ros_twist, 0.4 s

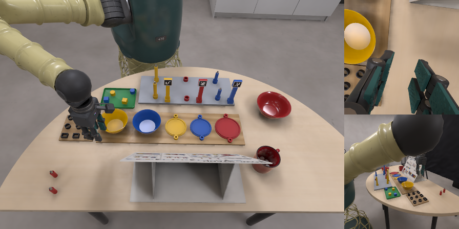R 689 -412 163, -1 1 -100, 86 -52 -1, 34. Camera 1148 -331 827, -53 24 -81, 36 93 4

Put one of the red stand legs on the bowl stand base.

twist: {linear: {x: 0.034, y: -0.217, z: -0.078}, angular: {x: 0.00, y: 0.00, z: 0.00}}
gripper: {position: 0.034}
